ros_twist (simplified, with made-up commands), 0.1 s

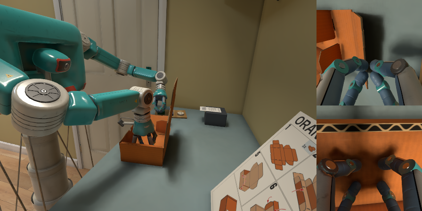R 463 19 17, 6 11 -99, 69 71 12, 35, tips 0 -23 122, 25 0 123, 0 25 123, -27 0 123. L 461 331 62, 6 -63 -77, -67 55 -50, 8, tips 0 11 122, 11 0 122, 0 -11 121, -11 0 122. Base. Camera 605 -529 373, -16 94 -30, 98 18 2

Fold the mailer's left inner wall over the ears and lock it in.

right_twist: {linear: {x: 0.000, y: 0.000, z: 0.000}, angular: {x: 0.00, y: 0.00, z: 0.00}}
right_gripper: {position: 0.055}
right_thumb: {thumb_x: 0.000, thumb_y: 0.000, thumb_z: 0.000}
right_index: {index_x: 0.000, index_y: 0.000, index_z: 0.000}
right_middle: {middle_x: 0.000, middle_y: 0.000, middle_z: 0.000}
right_ring: {ring_x: 0.000, ring_y: 0.000, ring_z: 0.000}
left_twist: {linear: {x: 0.000, y: 0.013, z: -0.118}, angular: {x: -0.20, y: 0.02, z: -0.01}}
left_gripper: {position: 0.011}
left_thumb: {thumb_x: 0.000, thumb_y: 0.048, thumb_z: 0.023}
left_index: {index_x: 0.058, index_y: 0.000, index_z: 0.033}
left_middle: {middle_x: 0.000, middle_y: -0.060, middle_z: 0.032}
left_ring: {ring_x: -0.055, ring_y: 0.000, ring_z: 0.033}
cmd_vel: {linear: {x: 0.000, y: 0.000}, angular: {z: 0.00}}
